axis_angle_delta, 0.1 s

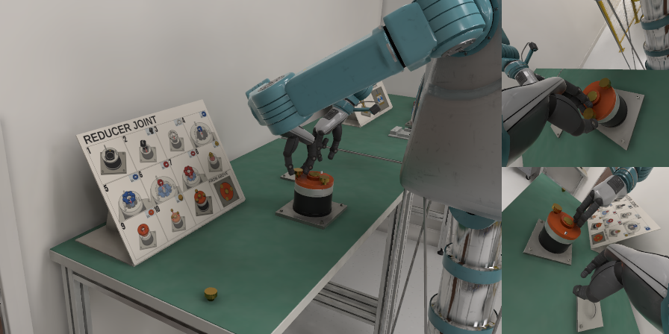R 491 -80 104, 0 0 -100, 26 97 0, 10, tips 16 29 124, 15 65 126, 7 43 74. L 440 94 121, 0 1 -100, 26 96 2, 23, tips 16 -27 124, 24 -65 125, 6 -65 125. Base. Camera -364 1022 589, 68 -64 -36, -68 -73 3

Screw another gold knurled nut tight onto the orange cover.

right position: 0.0 0.0 0.0; gripper: 1.1; thumb: 0.0 -0.1 0.0; index: 0.0 0.1 -0.1; middle: 0.0 0.0 0.0
left position: 0.0 0.0 0.0; rotation: -0.02 0.00 1.00 26.5; gripper: 2.4; thumb: 0.0 0.0 0.0; index: 0.0 0.0 0.0; middle: 0.0 0.0 0.0
